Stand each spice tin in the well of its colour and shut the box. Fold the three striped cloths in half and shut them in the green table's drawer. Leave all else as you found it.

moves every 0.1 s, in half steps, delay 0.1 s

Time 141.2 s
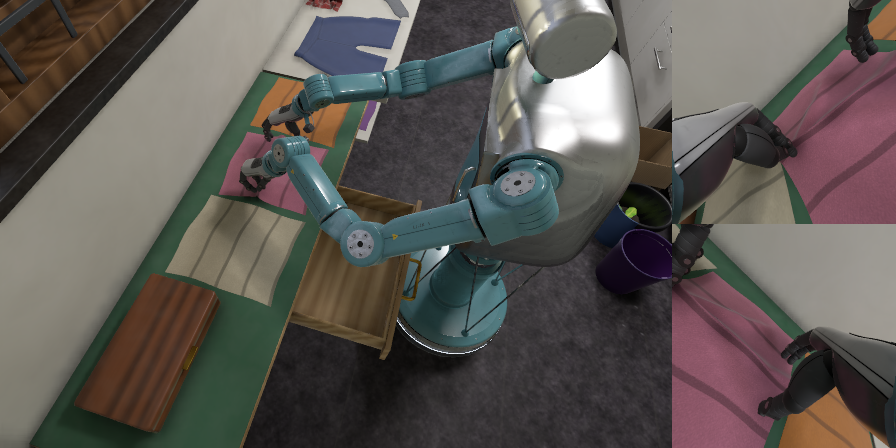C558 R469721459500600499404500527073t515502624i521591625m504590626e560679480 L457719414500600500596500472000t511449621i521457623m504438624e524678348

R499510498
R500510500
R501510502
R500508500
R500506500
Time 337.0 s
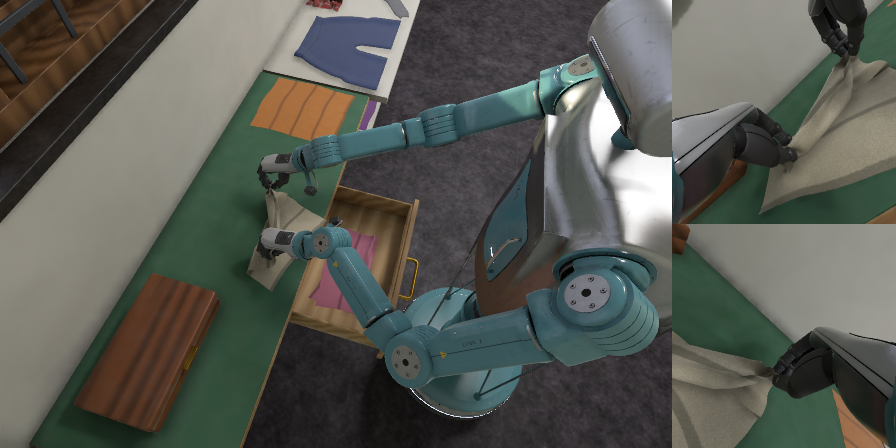C558 R464715413477597506407476527000t515541623i522555625m505557625e569667423 L467721365472596508592529473000t517459625i524448626m503454625e544680293

R491500502503500508500 L472498506503502510500
R491500504503500508500 L469500506503500510500
R489500506502500509500 L472502506502500509500
R488500504502500509500 L472500506502500509500
R490500503502500509500 L471500505504500509500
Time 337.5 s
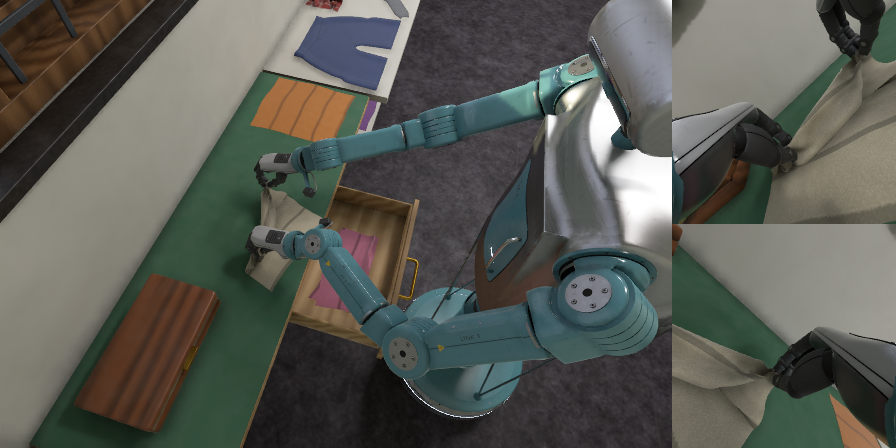C558 R461715414470595509409469527000t515541623i522555625m505557625e568667422 L459721367464593510589537474000t517459625i524448626m503454625e543679297

R490500503503500508500 L471500505504500509500
R491500504503500508500 L472500506503500510500
R488498504503500510500 L470500507503500510500
R489502506503500510500 L471500505503500510500
R491502504503500508500 L474500505502500509500
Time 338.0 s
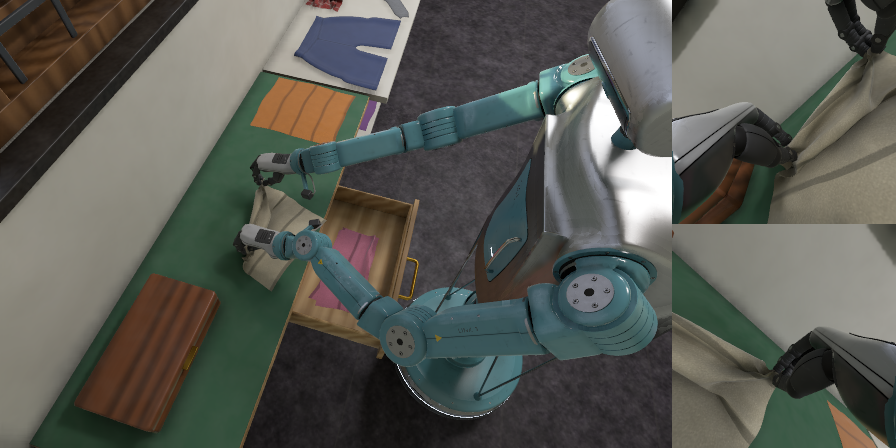C558 R458715416462592511412461526000t515541623i522555625m505557625e568667421 L451721368456589513585546475000t517459625i524448626m503454625e542677302

R492500503502500506500 L478500504503500508500
L484500505
R497500500501500502500 L490500500501500504500
R497500500501500502500 L496498501
L500500500500500500500
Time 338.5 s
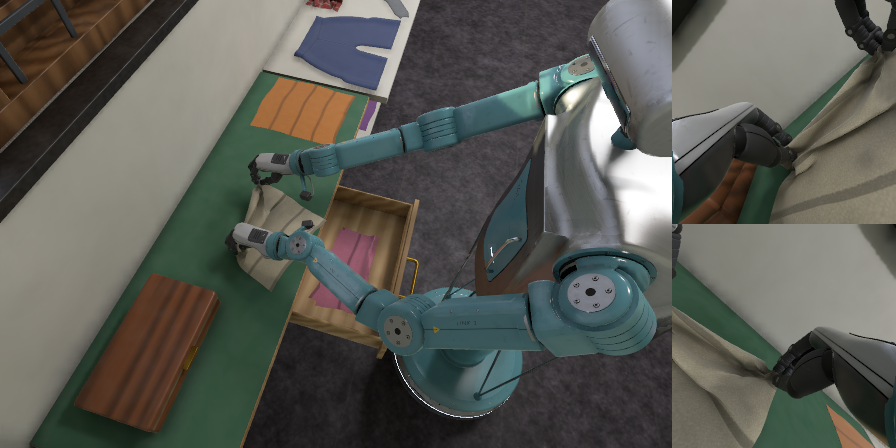C558 R457715416459591512413458525000t515541623i522555625m505557625e567666419 L447721369452587514583550475000t517459625i524448626m503454625e541676306

hold
hold
R500500503
R498498504 L498500501
R495496506501500502500e494490505
R492496506501500504500e491486504 L500500503
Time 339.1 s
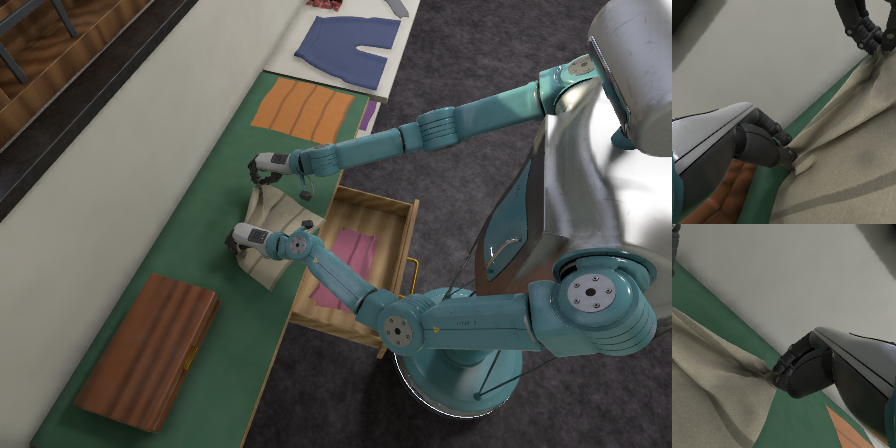C558 R456715417459590512413457525000t515541623i522555625m505557625e567666420 L447721369452587514583550475000t517459625i524448626m503454625e541675306

R489496508e490486500 L501502504
R488496511501500504500e489486496 L501500504
R486494511501500504500e490484493 L500500503
R486492511501500504500e488482491 L500500503
R490496510e488484491 L500502503
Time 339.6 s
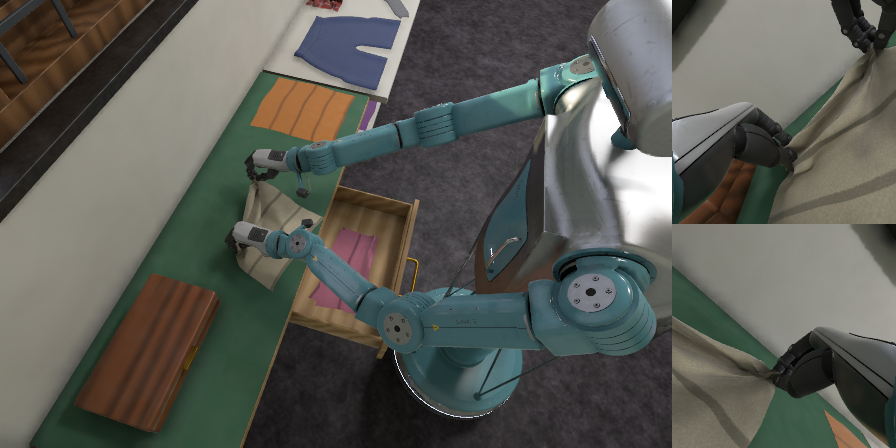C558 R453713419456589513415454525000t515542622i522554625m505554623e564661419 L447721370452587514583550475000t517459625i524448626m503454625e541675307

R492496509502500503500e491484492
R493498508 L498500501
R494496505500500503500
L500500500
R500500503500500500500 L500500500500500503500
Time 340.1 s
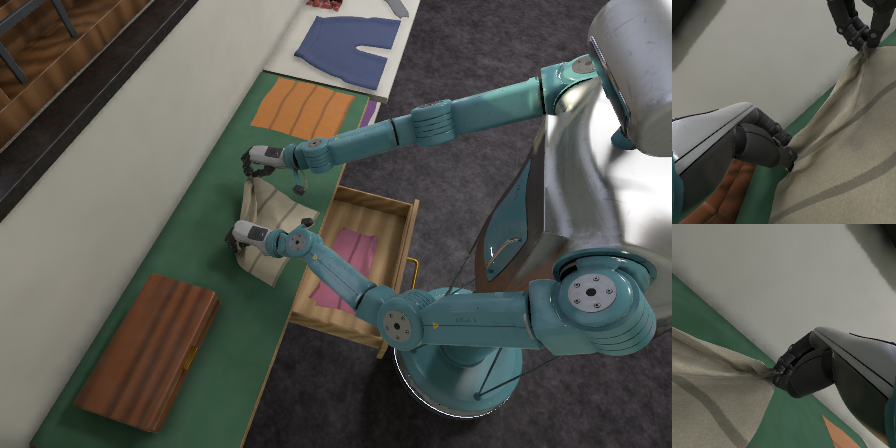C558 R451713421454588514416452524000t515542622i522554625m505554623e562658417 L447721371452587514583550475000t517459625i524448626m503454625e541675308

R501500502
L502502499500500500500
hold
hold
R500504497 Lt501480492i496513495
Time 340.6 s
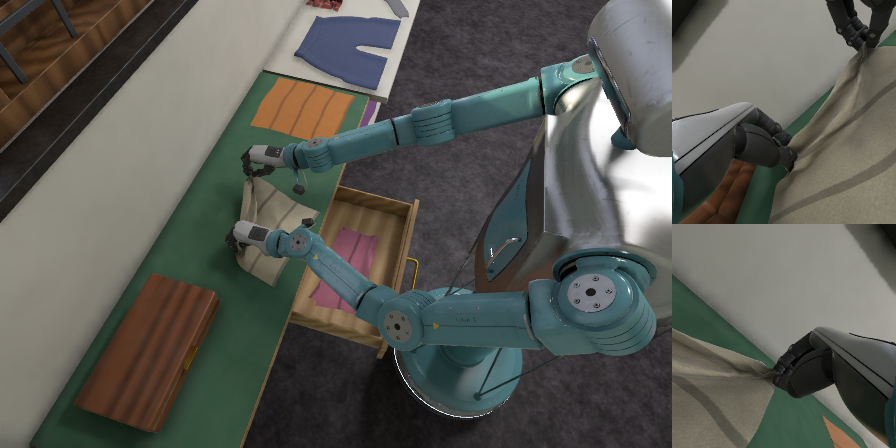C558 R451712421454588514416452524000t515542622i522554625m505554623e562659417 L447721371452586514583550475000t517459625i524448626m503454625e541675308

R500508497t502504498i499497498m500502500 Lt500489495i497505497m501498499
R501510494t501490501i499509500m499512501 Lt499507499i499491500m500485501
R501510494t500480502i499517501m500516502 Lt499519500i500482500m500480501
R501508494t500480502i500517501m500515501 Lt499522500i500482500m500477501
R501506494i500510501m500508501 Lt500515500m501486500
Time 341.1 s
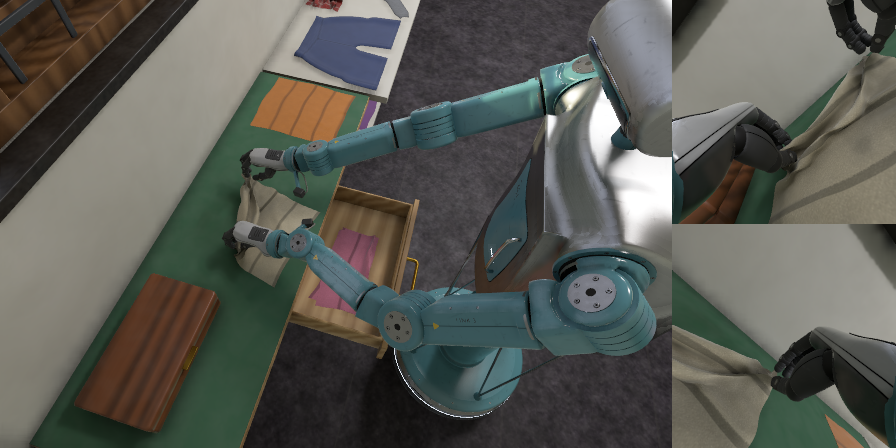C558 R451715420454588514416452525023t515529624i521567625m504567625e561657412 L447721370452587514583550475018t515469625i522435626m504437626e541675308

hold
Lt500501500
hold
hold
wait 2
R502498499 L500496500499500498500
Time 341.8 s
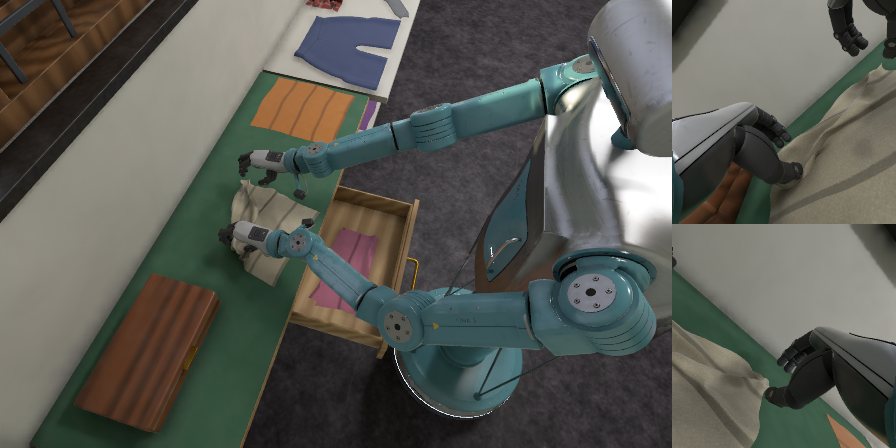C558 R451715419454588513416452524037t515521624i521573626m504572626e561657411 L447721371452586514583550475036t515479624i521427626m505427626e541675308

R502492499499500498500 L502490499499500496500
R507482500498500494500e513514553 L500480497498500494500
R514474495498500491500e513510560 L504470495498498491500
R522472489496500488500 L507464492497498490500
R526470485495502486500 L512462489496500485500e483486470
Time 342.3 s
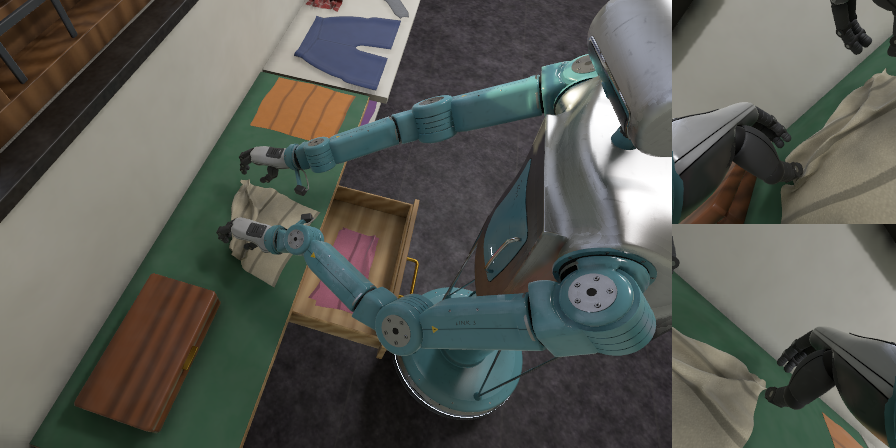C558 R454710418459590512413457526037t515520624i521573626m504572626e564660424 L448715369457590512586544475036t515479624i521427626m505427626e539674304

R531472484495504484500 L515466484496500481500e481482469
R532478483494504482500 L518470481494500479500e484484472
R530484483495504484500 L518474484494500482500e487486477
R526488485496504485500 L516480485496502485500
R519492488497504490500 L513486488497500490500
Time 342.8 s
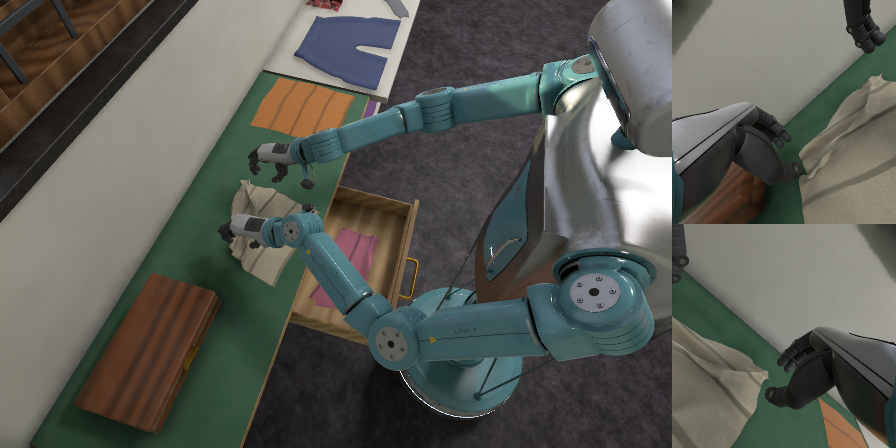C558 R462705414472595509409470530037t515520624i521573626m504572626e566660430 L453708365471595508592530474036t515479624i521427626m505427626e535671298

R511496494 L507492492498500494500
R505498496499502498500 L503496498
hold
hold
hold
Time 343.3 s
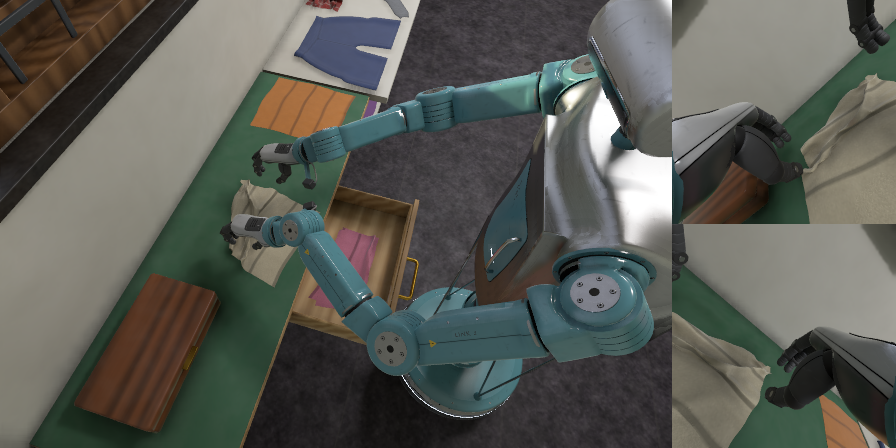C558 R465704412475596509409474532037t515520624i521573626m504572626e566660431 L454707364475596507593526473036t515479624i521427626m505427626e535670296

R504502499500500497500t500503501i500496500m500497500 L500502497500500497500t500497500i500505500m500503500
R511506494499500496500t500505501i500494500m500495500 L505504494499500496500i500503499m500501499
R520508487498502494500t500505500 L510508487498502494500t500491499i499506499m500503499
R530512483497504492500t500506499i500496499m500497499 L515512484497504492500t500499500i500501500m500501500
R536514478496504491500t500502500i500499500m500499500 L517514480497504490500t500494499i500505499m500502500
R542518476496504488500 L519516476496502485500t500501500i500500501
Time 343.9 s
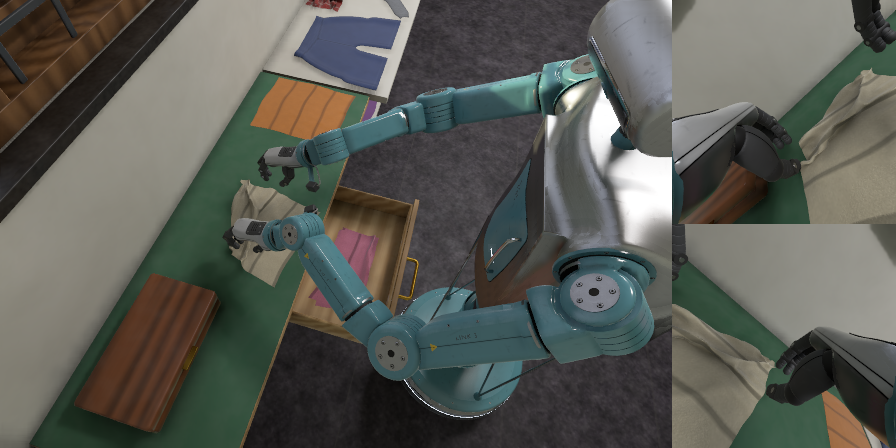C558 R469706410479598508409478534026t515526624i521567625m504567625e567662431 L457708361479598506593522471026t515473624i521433625m505430625e535670294

R543518475496504488500t500499500i500501500 L522518476495504486500t500498500i500502500
R543520475495504486500 L522518476495504486500t500492498i500505499m500503499
R542518476495504486500e506508501 L520520477495506484500t500501501i500499500m500502501
R542520476495506486500 L519520478495506484500t500504501m499501501
R539528478496504488500 L518526481496502488500
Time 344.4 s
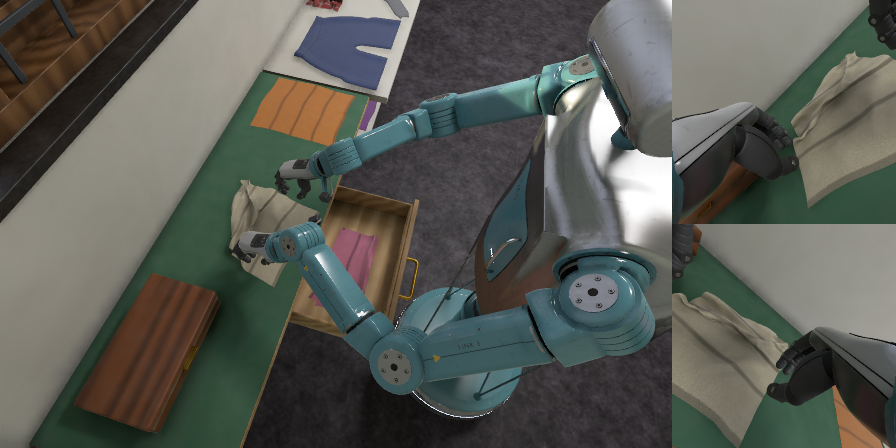C558 R481711403490599504408490538026t515526624i521567625m504567625e570666432 L463713355492600503594509467018t515468623i521437625m505433625e535670289

R534534479496502488500 L516530485498500491500
R525538486496502491500 L512530489498500494500
R516536491 L508528494
R509528496498500497500 L505520496499500498500
R506518498 L503512498
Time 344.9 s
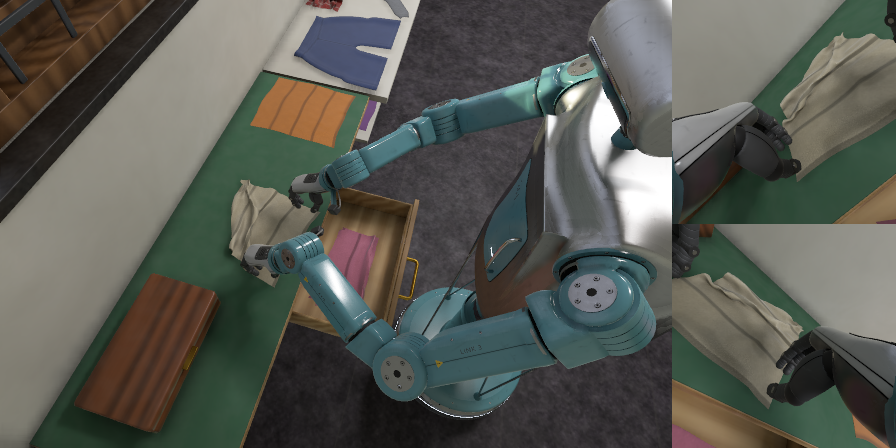C558 R489720399499600500409499541026t515526624i521567625m504567625e573670430 L467721351499600500594501466026t515474625i521433626m504432626e537672287

hold
hold
hold
R498500501 L500500503500502500500
R498502501502500499500 L500502503
R497502502 L499502506500504500500
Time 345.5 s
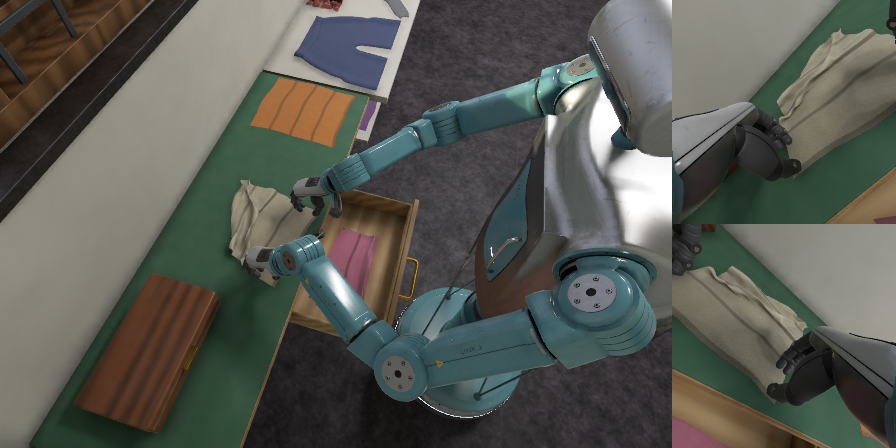C558 R490722398500600500409500541026t515526624i521567625m504567625e574671430 L467722351500600500594500465026t515474625i521433626m504432626e537672287

R497504502500502500500 L500502507500506500500
R497506502 L500504510500506500500
R497508502 L500506510500506500500
R498508501 L500508507
R500506500 L500508503
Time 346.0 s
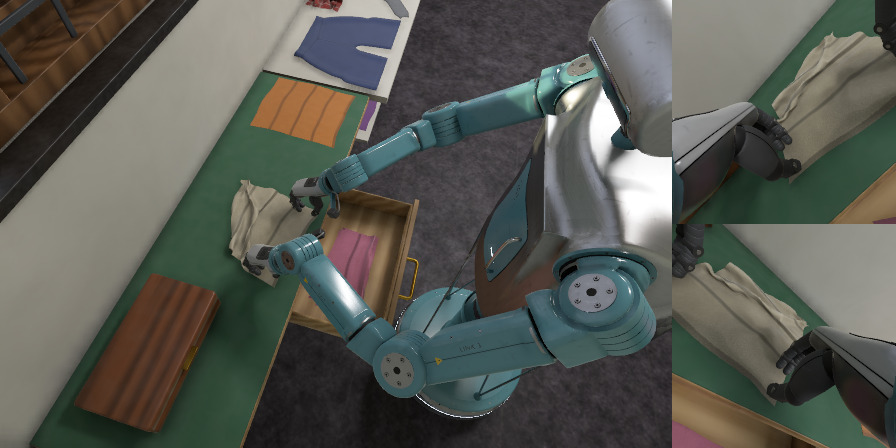C558 R489724399500600500409500541026t515526624i521567625m504567625e573671429 L467723353500600500592500461026t515474625i521433626m504432626e537672288

R500504500 L500506500
R500504500 L500504500
hold
hold
hold
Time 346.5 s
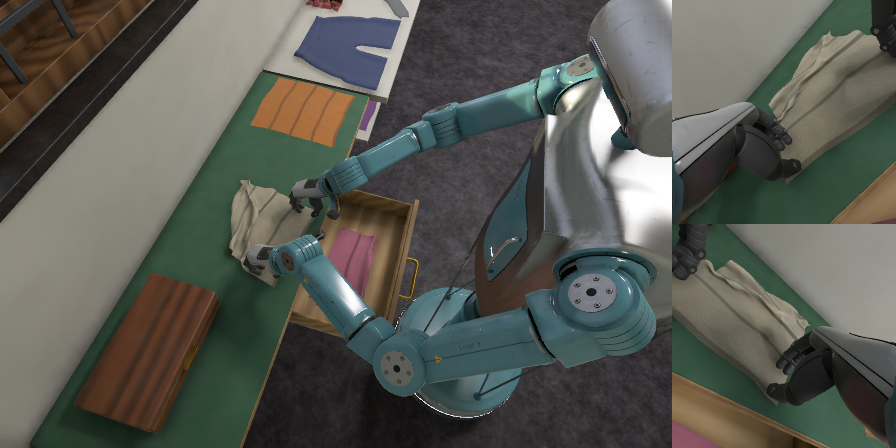C558 R489725399500600500409500541026t515526624i521567625m504567625e573671429 L467725353500600500592500461026t515474625i521433626m504432626e537673289

L500502500
R500504500 L500504500
R500508500 L500506500
R500510500 L500508500
L500510500m501500500
R500510500502500499500m500501500
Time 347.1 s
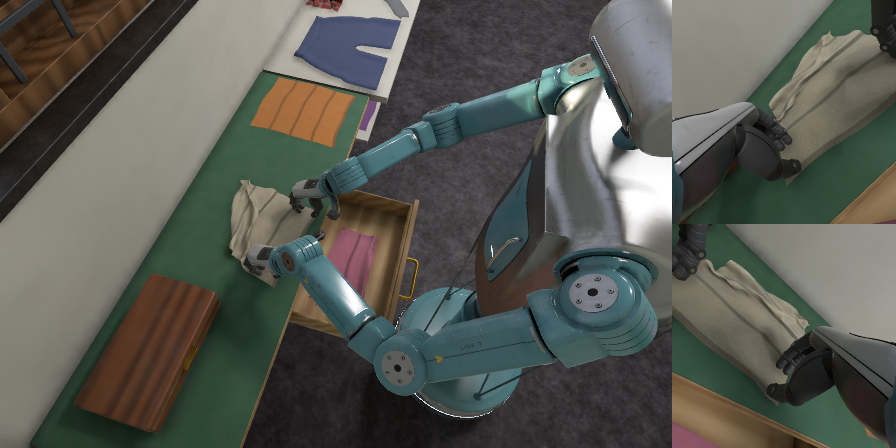C558 R489725399500600500409500541026t515526624i521567625m504567625e573671428 L467725353499600500592501461026t515474625i521433626m504433626e537673289

hold
Lt500499500
R501510502500500500500
L500508500
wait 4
R501508502500500497500 Lt500499499m500500499
Ri501500500
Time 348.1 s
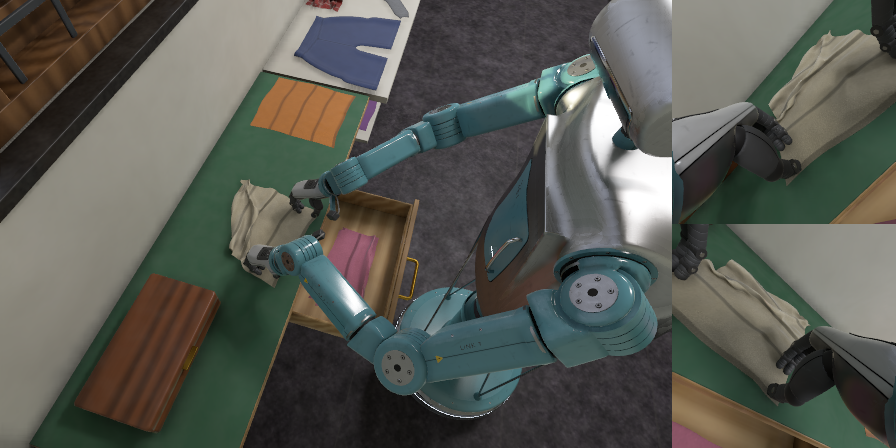C558 R489725399500600500409500541026t515526624i521567625m504567625e573671428 L467725353500600500592500461026t515474625i521433625m504433625e537673289

Li500499500m499500500
R501510502 L502508499
Rt501501501 Li500499500m500499500
R500510500 Lt501496500i500503500m500501500
Lt501491498i500507498m500502499
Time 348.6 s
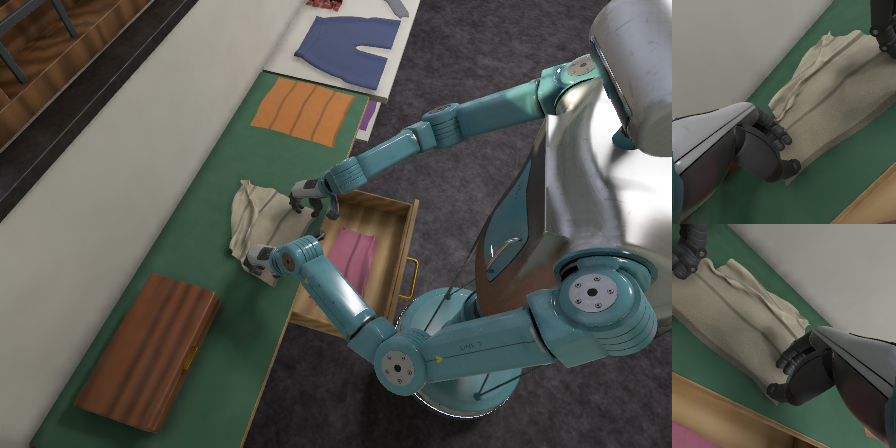C558 R489725399501600500409500541026t515526625i522567625m504567625e573671428 L467725354499600500592501461025t515473624i521433625m504432625e537673289

R501510502500500500500i499500500 Lt501488497i500509498m500504499
Lt500493498i500507498
Rt501500499 Lt500500501i500503500m500501500
Lt499510503i500492502m500497502
Li500490502m500496502
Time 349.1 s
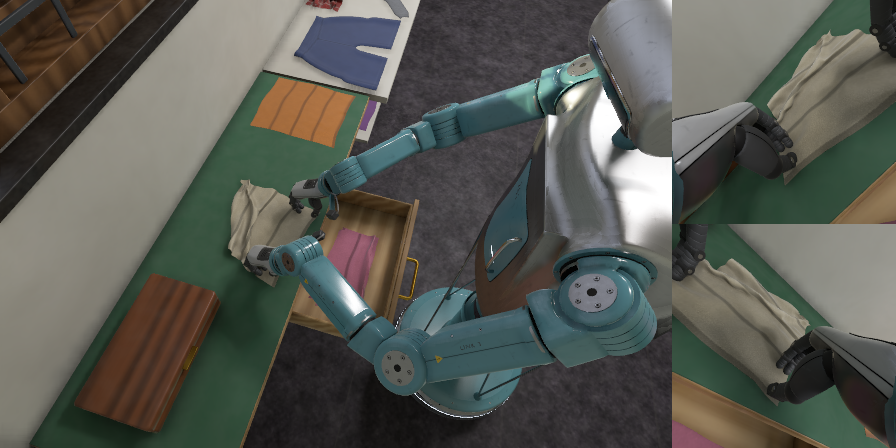C558 R489725399501600500409501541026t515526625i521567625m504568625e573671428 L467725354499600500592501461011t516464622i521440624m504435624e537673289

Rt502501500 Lt499509502i500489502
L499508498t500508501i501492501
Lt500507501i501493501m501496501
Lt500507501
Lt500507501i500495501
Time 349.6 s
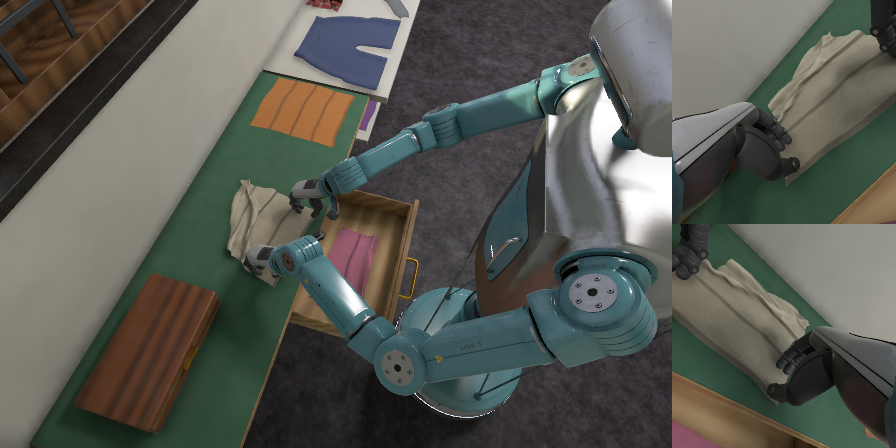C558 R489725399500600500409500541026t515526624i521567625m504568625e573671428 L467725354499600500592501461023t515471624i521432625m504433625e537673289

Ri501500500 Lt499508501i500496501m500497501
R501510502499500498500m500499500
hold
R500510500500500497500 Lt500505501i500497501m499498501
Ri500500501m500500501 Li500498501
hold
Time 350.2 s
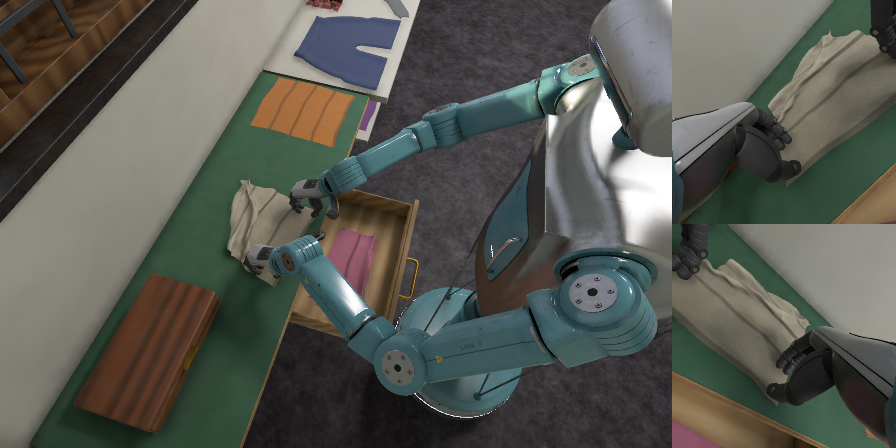C558 R489725399501600500409501541026t515526624i522567625m504567625e573671428 L467725354499600500592501461029t515475624i521431626m504432625e537673289

Lt500503501
R501512502 Lt500502501i500498500
Rt499500500
Ri500502500 Lt500501500i500499500m500499500
Li500501500
Rt499503500i500496500m500496500 Lt500496500i500505500m500504500
Rt499505500i500495500m500495500 Lt500494500i500507500m500505500
Ri500495500m500495500 Lt500493499i500508499m500506499
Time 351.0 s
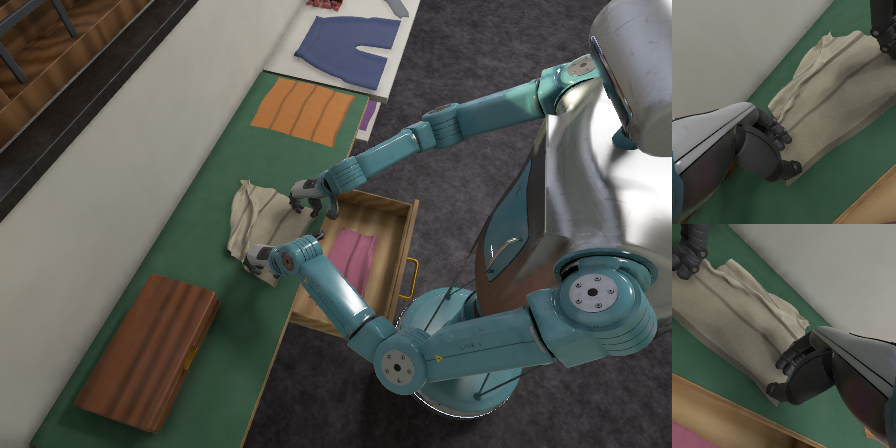C558 R489725399501600500409500541023t516527625i521565626m504566626e573671428 L467725354499600500592501461028t515476625i521431626m504433626e537673289

Rt500502499i500497499m500499499 Lt500491499i500508499m500505500
R504512499t500508498i500492498m500497499 Lt501491498i500507498m500502499
Rt501515496i499487496m500495498 Lt502484496i500508497m500503498
Rt501517495i499485496m500494498 Lt502478493i499511496m500505497
Ri499488496
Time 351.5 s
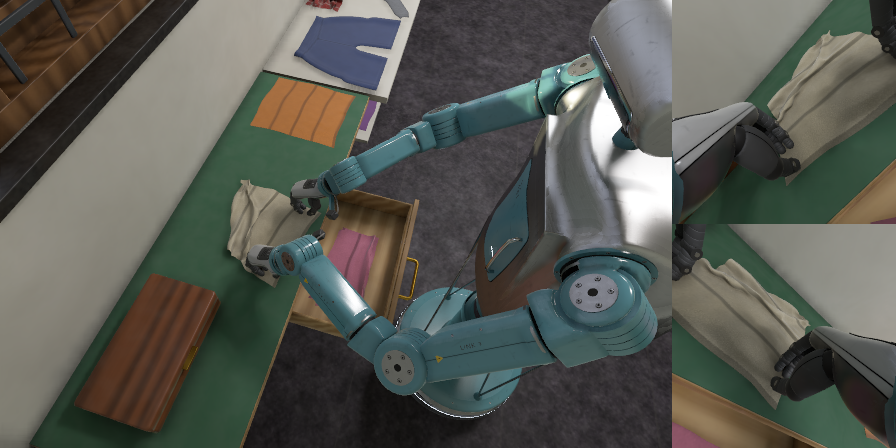C558 R489725399501600500409501541000t516543621i521556624m504558624e573671428 L467725353500600500592500461005t516464623i521445623m504441623e537673289

R498500501500500500500i500493498m500497499 L498500501500500500500t501488496m500503500
R500500500m500498500
Rt501505498i500494498m500498500 L500498500t501494498i500504499
Rt501506498i499493498m500498500 Lt501494498m500502499
Rm500498500 Lt502493498i500506498
Rt500488504i500507502m500506502 Lt500510504i501493502m500495502
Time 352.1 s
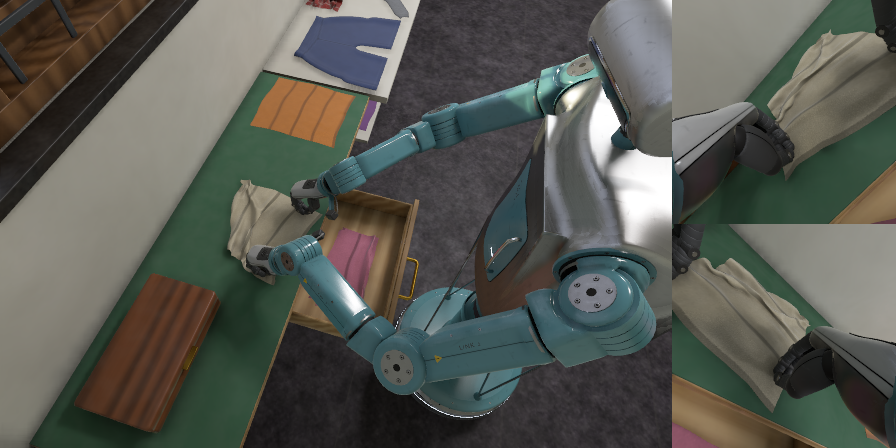C558 R488725399501600500409501541000t516545621i521554624m504554623e573671428 L467725353500600500592500461000t515456620i521447623m504445623e537673289

R504496499i501509502 L502496499t500511504
R509492498t500490503i501509502 L503490498
R509490498i500504501 L504490499
R506490498i500500499 L503492500
R503494498i500498499 L500494500
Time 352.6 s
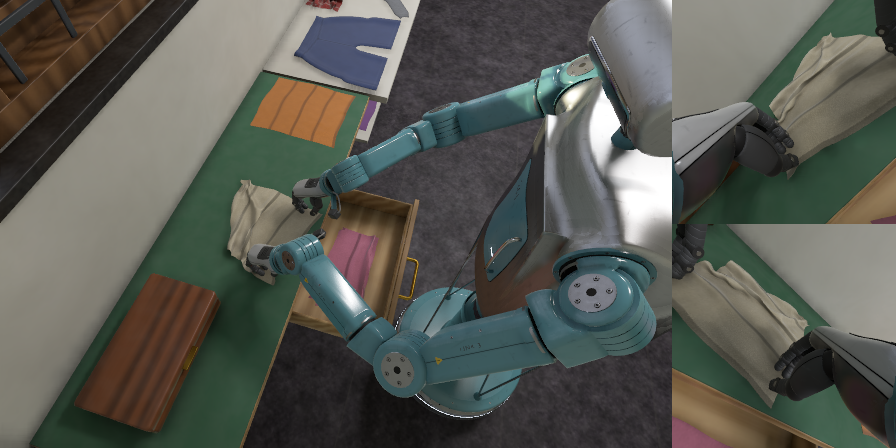C558 R490723399501600500409500541013t515533624i521562626m504560625e574672429 L468723353500600500592500461011t515466624i521440625m504439625e537673288

R502496499 L500496500
L500498500
hold
L500500500
hold
Rt500498500i500502500m500502500 Lt500502500i500498500m500498500
Rt500493500i500508500m500508500 Lt500508500i500493500m500493500
Rt500491500i500509501m500509501 Lt500509500i500491500m500491500
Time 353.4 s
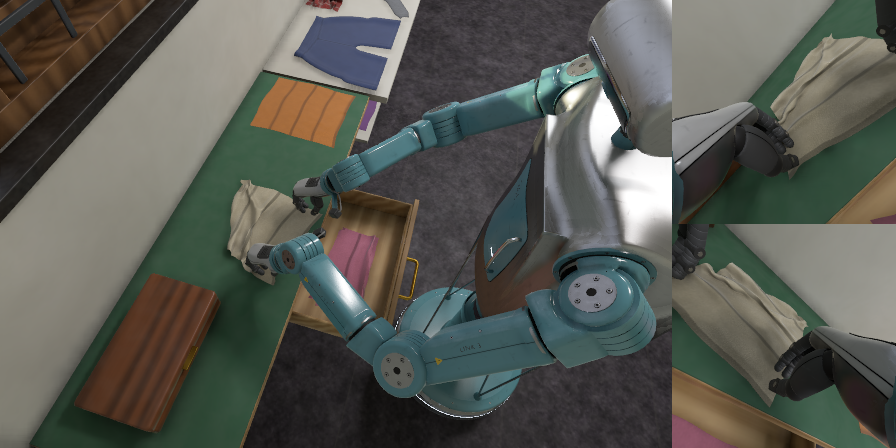C558 R490723399501600500409501541013t515533625i521561625m504561625e574671429 L468723353500600500592500461012t515467624i521439625m504439625e537672288

Lt500507500
Ri500503500m500503500
hold
Lt500501500
hold
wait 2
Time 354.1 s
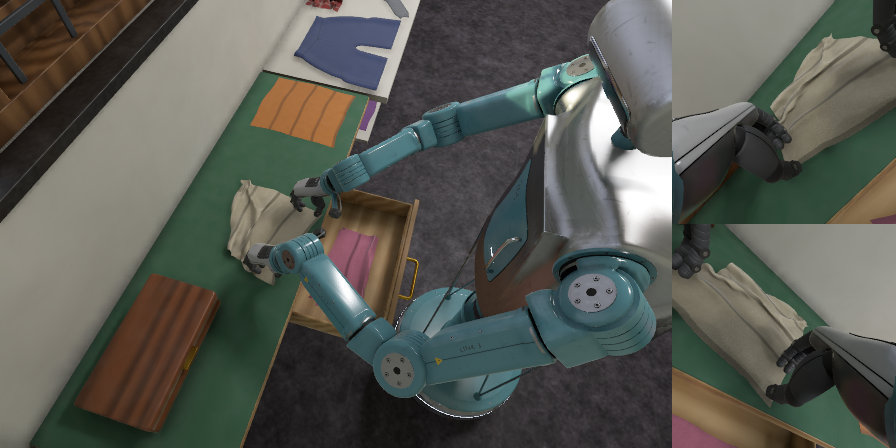C558 R490723399501600500409501541031t515524625i521570625m504570625e574671429 L468723353500600500592500461031t515476624i522430625m504430625e537672288

R503500500 L498500501
R503502500 L497500502
R503504500 L495500504
R503504500498500501500 L491500504
R501504502 L489502506501500502500
R500506500 L489504506
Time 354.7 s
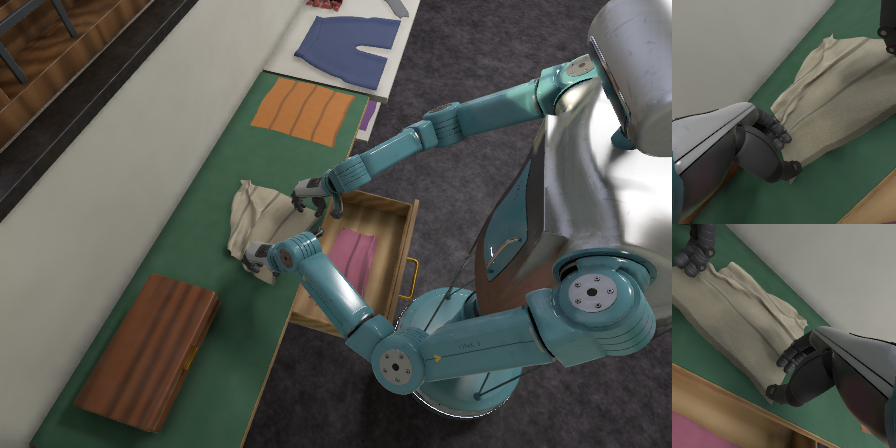C558 R491723398500600500409500541031t515524625i521570625m504570625e574672430 L466723354500600500592500461031t515476624i522430625m504430625e537672289

R500508500 L494506502
R500506500 L498508501
L500510500
R500502500
L500502500
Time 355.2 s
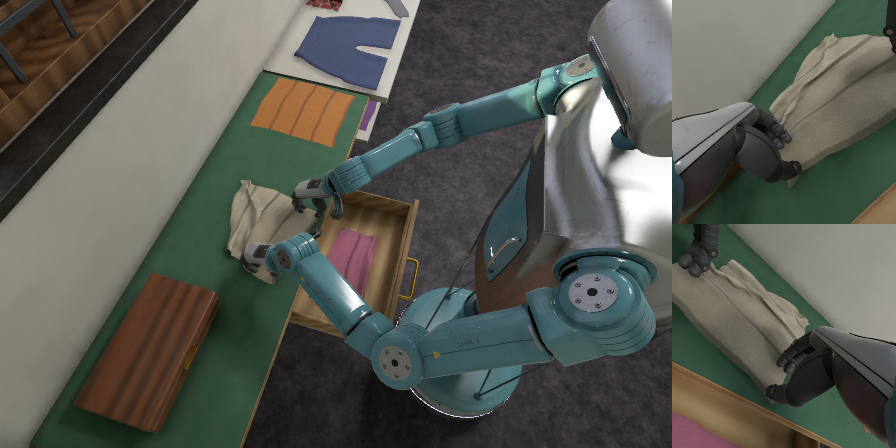C558 R491725399500600500409500541031t515524625i521570625m504570625e575673430 L465725355500600500592501461031t515476624i522430625m504430625e537672291

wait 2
R500502500 L500502500
R500504500 L500504500
R500508500 L500506500
R500510500 L500508500
L500510500
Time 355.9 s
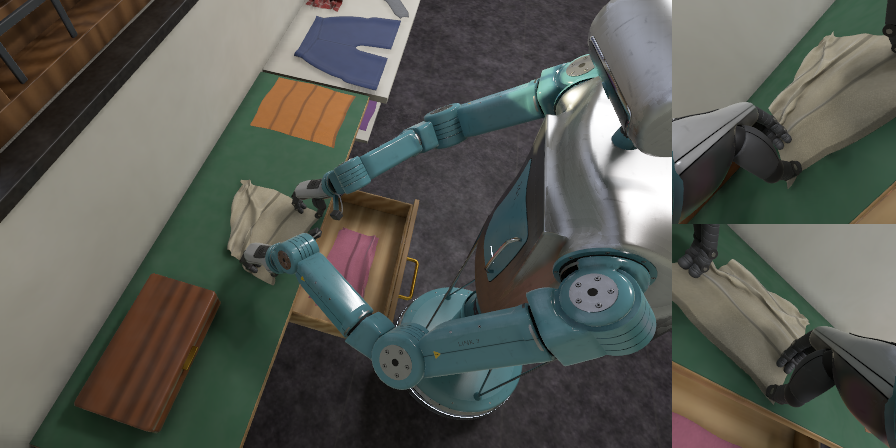C558 R491725399500600500409500541031t515523624i521570625m504570625e575673429 L465725355499600501592501461031t515476624i522430625m504430625e537672291

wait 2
Lt501500500
hold
Lt502500500
Rm500501501
hold
Lt502500501
Rt500506500i500496500m500495500 Lt501496500i500504500m500504500
hold
R500512500500500500500i500496500m500495500 Lt501495500i500504500m500504500
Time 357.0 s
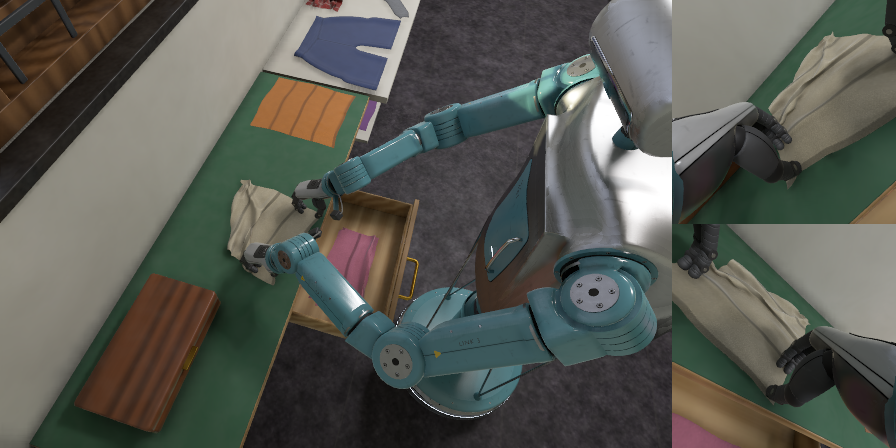C558 R491725398500600500409500541028t515524625i521567625m504567625e575673429 L465725355500600500592501461027t514476624i521433625m504433625e537672291

Rt501502499i500496500m500495500 L499508498i500504500m500504500
R500510503i500496500m500495500 Lt501495500i500504500m500504500
Ri500495500m500495500 Lt501494500i500504500m500504500
R501510502t501501500i500495500m500494500 Lt501498499i500504500m500504500
Ri500495500m500500499 Lt501498499i500504500m500505500
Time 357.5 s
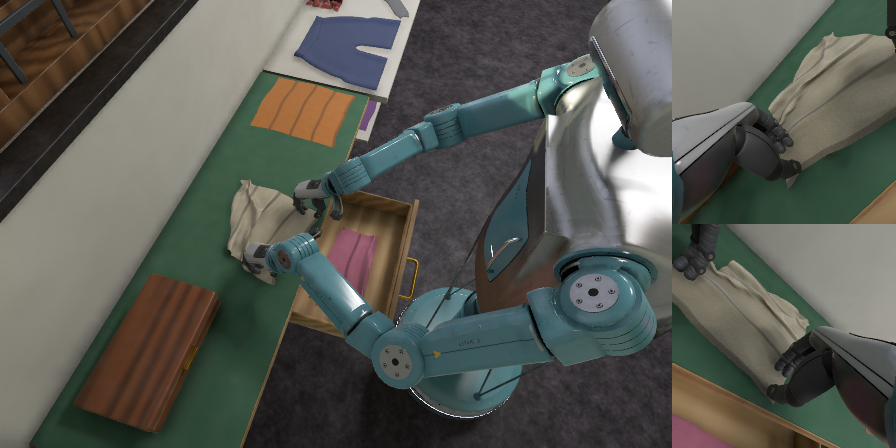C558 R490725398499600500409500541022t515525624i521561625m504562626e575673429 L465725355500600500592500461021t514475625i521439625m504438625e537672291

Ri500495500m500501499 Li500504500m500505500
Ri500495500 Li500504500m500505500
Ri500494499 Lt501498500i500505500m500505500
Rt500505499i500496498m500499500 Li500505500m500505500
Rt501510498i499494497m500497499 Li500505500m500505500
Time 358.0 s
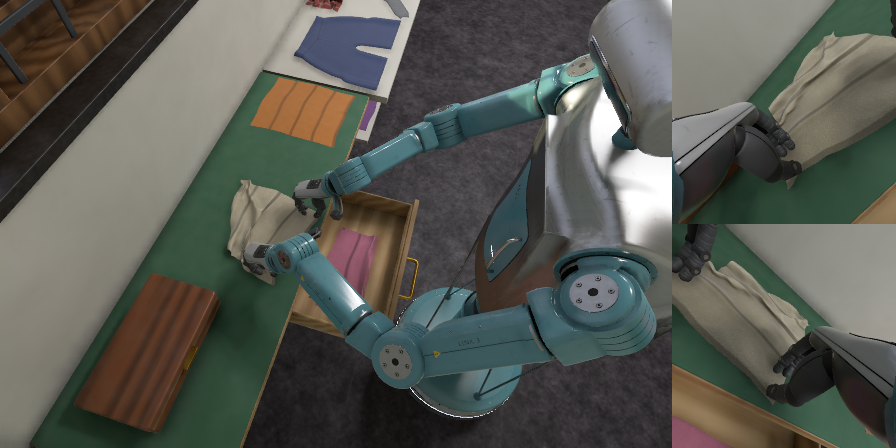C558 R490725399499600500409499541020t515525624i522557626m504563625e575673429 L465725355499600501592501461016t514476625i522446626m504445626e537672291

Li500505500m500503500
Li500505499m500500499
Ri500499500m500499500 Lt500496499i499502499m500502499
Rt501507499 Lt500492499i499503499m501504499
Ri500499500 Lt501489498i499503499m501504499
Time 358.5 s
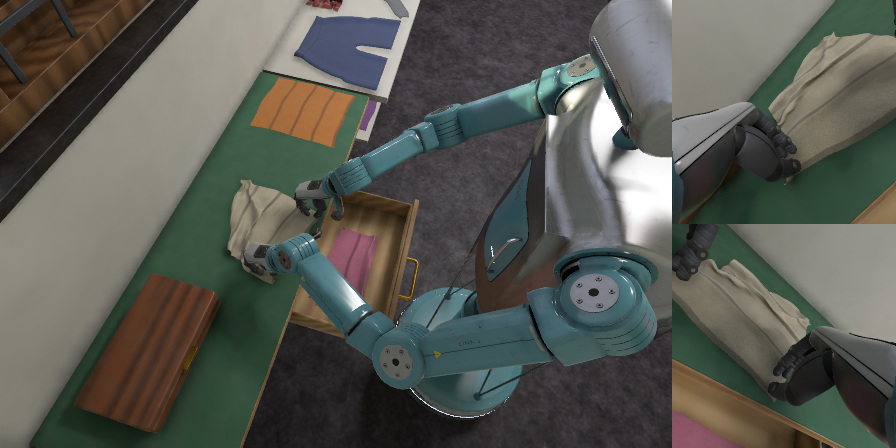C558 R491725398500600499409500541012t515528624i521552624m504560624e575673429 L465725355499600501592501461009t515473624i521451625m504447625e537672291

Rt501507499m500499500
Rt501508499i500499500 Li500503499m500503499
Ri500499500m500499500 Lt500496499
Ri500499500m500499500 Li500503499m500503500
Rt501508498i500498500m500498500
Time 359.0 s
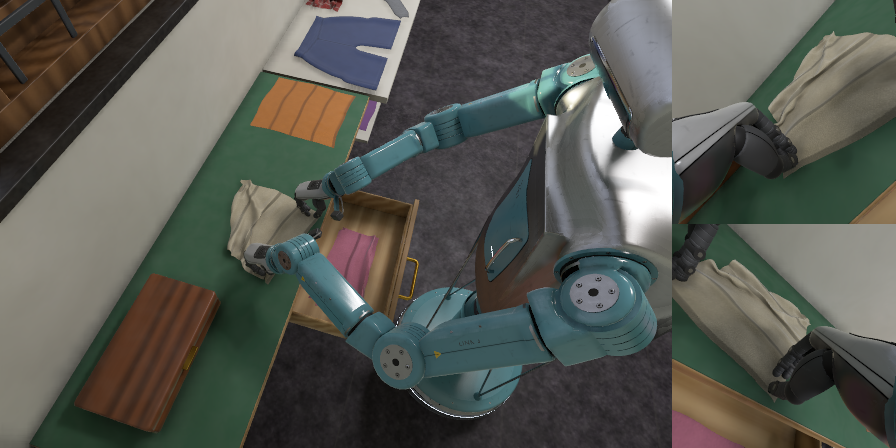C558 R491725398500600499409501541009t515530624i521550624m504558624e575673429 L465725355499600501592501461000t515465623i521455624m504452624e537672291

Rt501508498 Lt500496500m500502500
Rt501508498 Lt500495499i500503499
Ri500499500m500499500 Lm500503500
Rt501507499 Lt501494499
Lm500503499
Rt501507499i500499500m500499500 Li499503499
Rt501507498 Lt500494499m500503499
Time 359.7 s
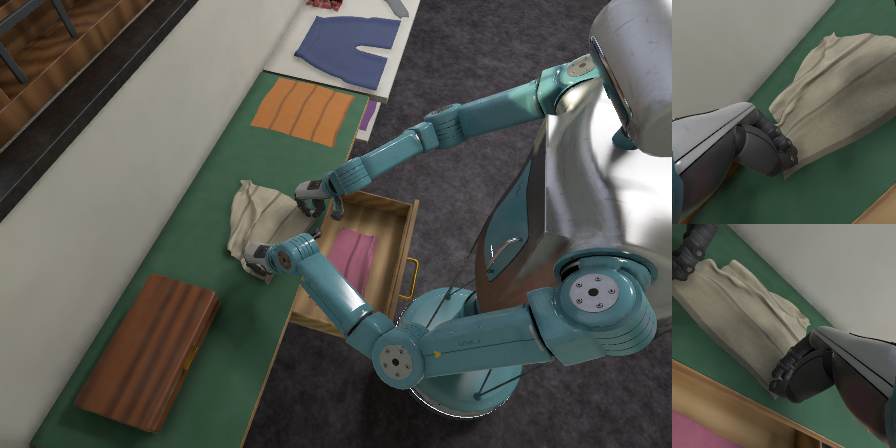C558 R491725398500600499409500541004t515533624i521548624m504556624e575673429 L465725355499600501592501461000t515465624i521455624m504453625e537672291

Rt501508498i500498500m500499500
Rm500499500 Lt501493498
hold
Rm500499500
hold
Rm500499500
Ri500499500
R498506504t501507499 L500506497
R498504504i500498499 L500504497
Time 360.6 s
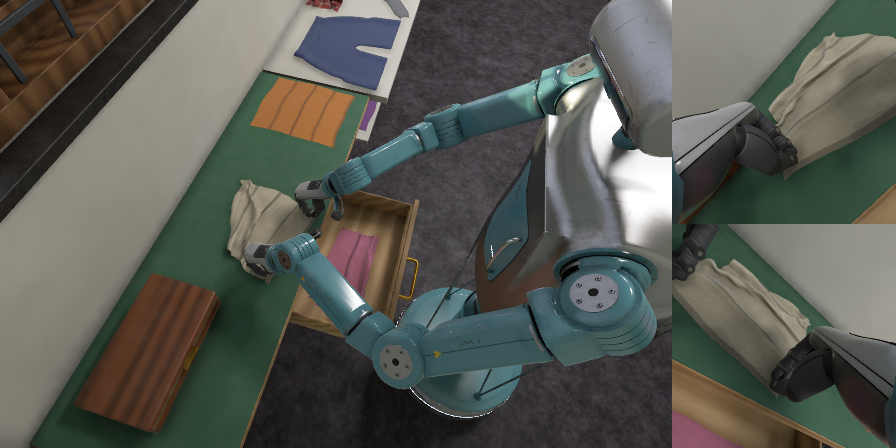C558 R491725398500600499409500541001t515535624i521547624m504554624e575673429 L465725355499600501592501461000t515464624i521455624m504453625e537672291

R500498503m500499500 L500500497
R497494502i500497499 L499496498
R493490500501498502500t501505498m500499500 L497492500
R489490498501496502500m500499500 L495490504500498500500
R486494498500494500500t500498501i500501500m500502501 L493494508499494498500
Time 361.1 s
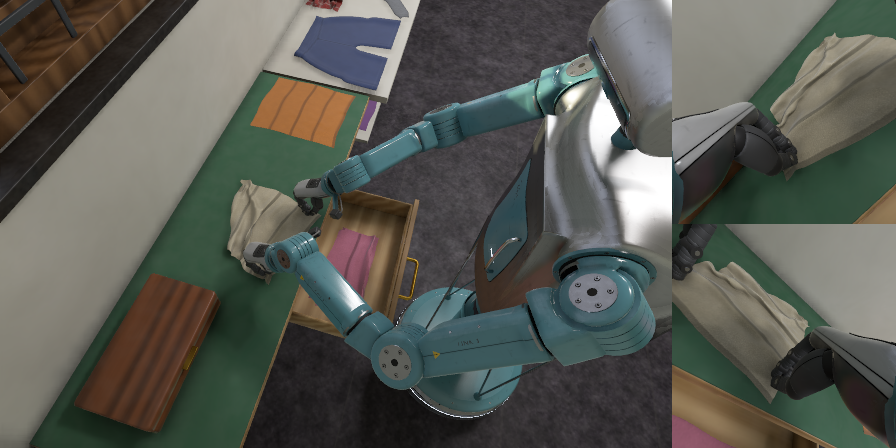C558 R490723398500600500408499540000t515538623i521547625m504553624e574672429 L464723355500600500592501461000t515464624i521454624m504454625e536672291

R487498500500494500500t500502501i500501500m500498501 L493498508
Ri500503501m500497501
Rt500505500
Rt500505500
Rt500502499i499498499
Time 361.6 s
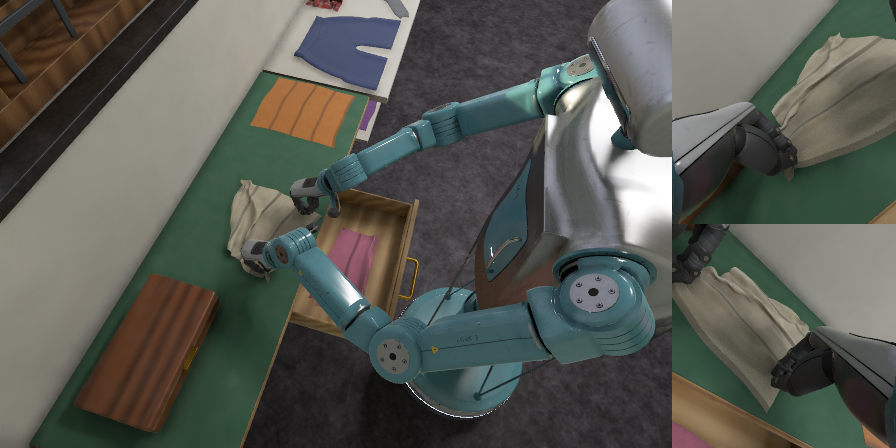C558 R488723398499600500407499537000t515540625i522551626m504550625e573671429 L464723356500600500593500463000t515464624i521454624m504454625e536671293

Rt501506498i499495498m500498499 L500502500
R500504500t501505498i499496498
Rt501504499i500497499m500499499 L500504500
R500504500 L500504500
R500506500 L500506500
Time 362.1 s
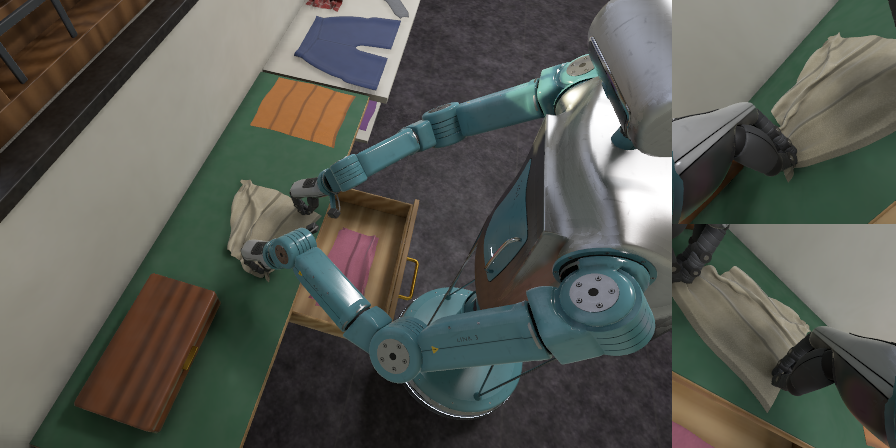C558 R488724398499600500407499537000t515541624i521551625m504549625e573671429 L464724356500600500593500463000t515464624i521454624m504454625e536671293

hold
hold
hold
R500502500 L502504499
R503504500 L505504496500498500500
R506504501500498500500 L509502496
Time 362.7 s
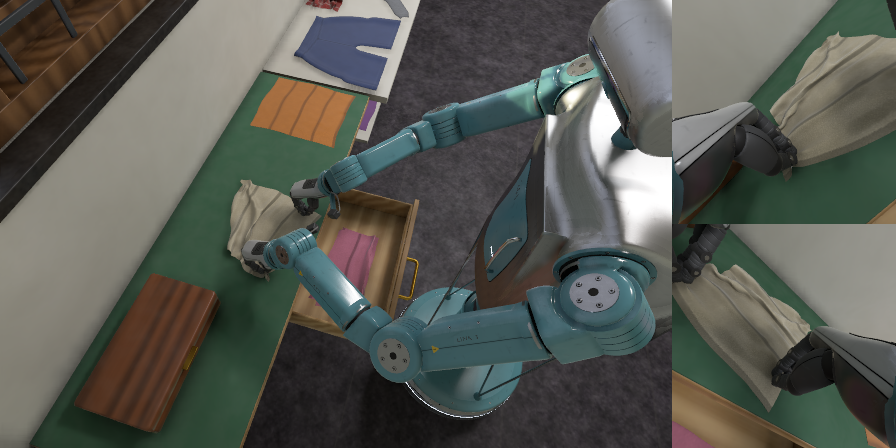C558 R488724398499600500407499537000t515541624i521550626m504549625e573671429 L464724356500600500593500463000t515464624i521455624m504454625e536671294

R507504502 L513500498500498500500
R508504501500498500500 L520502500
R510504500500498500500t501505499i499494498m500498500 L523502500500498500500
R513504500t501507497i499492497m500497499 L525504496
R514506502502498499500t501507498 L525502496500498500500
